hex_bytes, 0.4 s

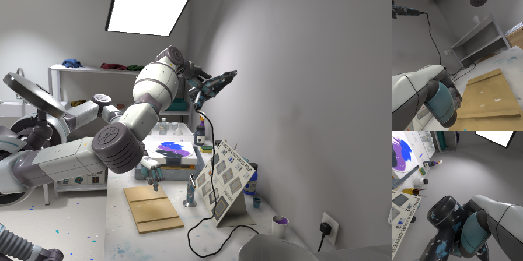R 86 189 1319, 82 57 2, 11 -19 97, 60, tips 22 16 153, 29 97 154, 6 96 154. L -141 683 1347, 35 87 -35, -63 49 60, 0, tips 30 -55 100, 26 -59 153, 9 -54 93. Base. Camera 1560, 2 27 96, 100 -8 0

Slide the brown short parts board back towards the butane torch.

8008008008008008009E47EF7FF7F580080080080D8028057BB7BB86279A7AB76BFFF80080080080181A7FA800800800800800800
